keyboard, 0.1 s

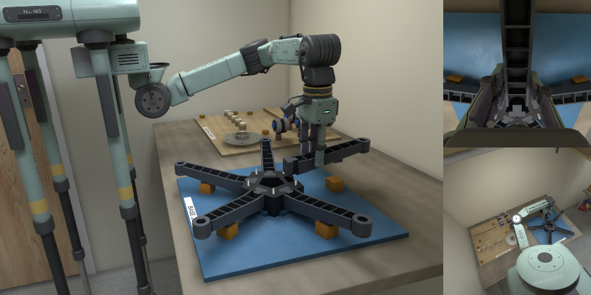R 207 307 732, 0 100 0, 24 0 -97, 35. Base. Camera 419, -2 35 94, 100 6 0

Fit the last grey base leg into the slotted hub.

> d1 f3 x35
